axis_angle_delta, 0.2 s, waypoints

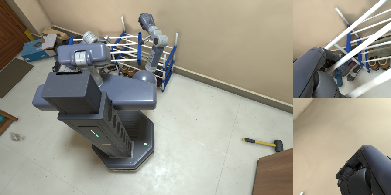R 558 -171 866, 74 41 -54, 47 26 84, 0, tips 22 44 81, 18 47 124, 6 43 75, -10 40 66, -23 38 60. L 531 111 655, 0 0 -100, -100 0 0, 80, tips 15 0 125, 20 -97 126, 4 -93 125, -12 -96 122, -28 -93 107. Base. Camera -387 -267 1586, 48 5 -88, 2 -100 -5

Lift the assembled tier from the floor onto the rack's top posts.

right position: 0.0 0.0 0.0; rotation: -0.58 0.62 0.53 0.8; thumb: 0.1 0.0 0.0; index: 0.0 0.1 0.1; middle: 0.0 0.0 0.0; ring: 0.0 0.0 0.0; little: 0.0 0.0 0.0
left position: 0.0 0.0 0.1; rotation: 0.79 -0.46 -0.42 0.5; gripper: 6.6; thumb: 0.0 -2.8 -0.1; index: -0.1 1.4 0.1; middle: 0.1 0.7 0.0; ring: 0.0 0.4 0.0; little: 0.0 0.0 0.1
base: 0.8 0.0 -0.6
